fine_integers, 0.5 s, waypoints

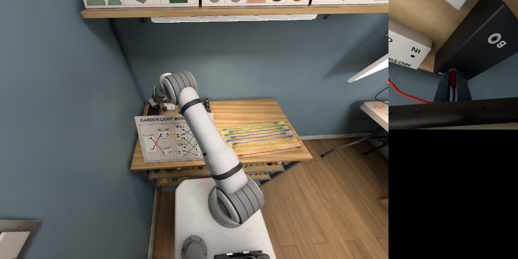R 743 378 96, 42 34 -84, -63 78 0, 10. Base. Camera -5 144 772, 59 -4 -80, -7 -100 0
74281,37838,9626,-8612,24450,2530,1046,0,0,0

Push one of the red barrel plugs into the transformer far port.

74261,37829,9096,-8674,24621,2481,35,3,-1,2
